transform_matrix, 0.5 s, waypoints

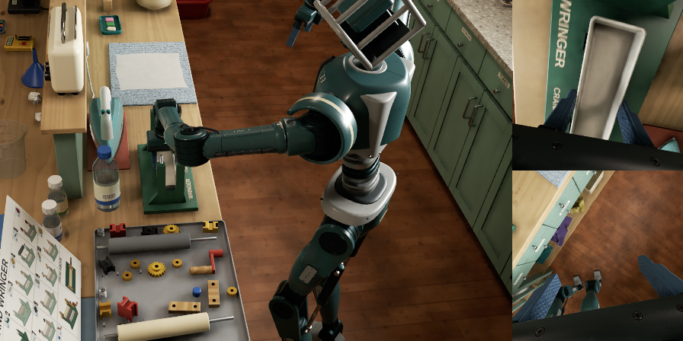R 357 -288 1193, 26 1 -96, 0 -100 -1, 110. L 510 223 918, 0 -1 -100, 76 65 -1, 55. Base. Camera -415 1521 2286, 33 -68 -65, -86 -50 9
right matrix: 0.965 0.001 0.262 0.357 -0.002 -1.000 0.010 -0.288 0.262 -0.010 -0.965 1.193; gripper: 0.110
left matrix: -0.649 0.761 -0.002 0.510 0.760 0.649 -0.008 0.223 -0.005 -0.006 -1.000 0.918; gripper: 0.055
base: 0.000 0.000 0.000

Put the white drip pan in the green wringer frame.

right matrix: 0.965 0.001 0.263 0.357 -0.002 -1.000 0.010 -0.288 0.263 -0.011 -0.965 1.193
left matrix: -0.651 0.759 -0.003 0.510 0.759 0.651 -0.007 0.223 -0.003 -0.007 -1.000 0.903; gripper: 0.050
